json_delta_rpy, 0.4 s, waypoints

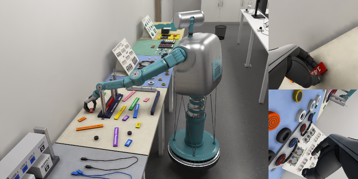R 549 -413 132, 93 -17 -32, 17 98 -1, 27, tips 15 17 124, 15 76 125, 7 44 74. L 596 629 16, 0 0 -100, -74 -67 -1, 22, tips 15 -29 124, 21 -65 125, 4 -66 125. Base. Camera -656 1662 1005, 55 -69 -47, -80 -59 -6

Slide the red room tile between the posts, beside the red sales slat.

{"right": {"position": {"x": 0.0, "y": 0.1, "z": 0.2}, "thumb": {"thumb_x": 0.5, "thumb_y": 0.6, "thumb_z": -0.1}, "index": {"index_x": 0.8, "index_y": 0.5, "index_z": 0.0}, "middle": {"middle_x": 0.0, "middle_y": 0.0, "middle_z": 0.1}}, "left": {"position": {"x": 0.2, "y": 0.6, "z": 27.0}, "rotation": {"roll": 0.5, "pitch": -0.3, "yaw": 0.0}, "grip": 0.08, "thumb": {"thumb_x": 1.1, "thumb_y": -19.4, "thumb_z": -6.1}, "index": {"index_x": -0.5, "index_y": 13.0, "index_z": -3.8}, "middle": {"middle_x": 1.0, "middle_y": 7.0, "middle_z": -2.0}}, "base": {"forward": -0.2, "left": 0.5, "turn_left": 0.0}}
